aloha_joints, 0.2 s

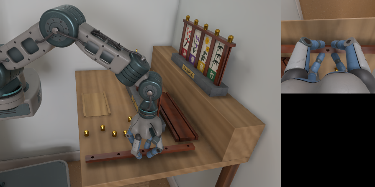R joints 81 -55 49 79 0 52 -155, 506 -375 34, 1 -1 -100, -62 79 -1, 33, tips 0 -25 156, 25 0 157, 0 27 157, -27 0 157. Torso joints 586. Base. Camera 250 -878 595, 35 79 -50, 93 -36 9
[1.421, -0.960, 0.848, 1.384, 0.008, 0.900, -2.705, 0.21, 0.000, -0.025, 0.156, 0.025, 0.000, 0.157, 0.000, 0.027, 0.157, -0.027, 0.000, 0.157, 0.586, 0.000, 0.000, 0.000]

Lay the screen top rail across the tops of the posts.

[1.450, -1.013, 0.774, 1.401, 0.001, 0.948, -2.566, 0.11, 0.000, -0.008, 0.148, -0.004, 0.000, 0.141, 0.000, -0.001, 0.142, 0.002, 0.000, 0.141, 0.586, 0.000, 0.000, 0.000]
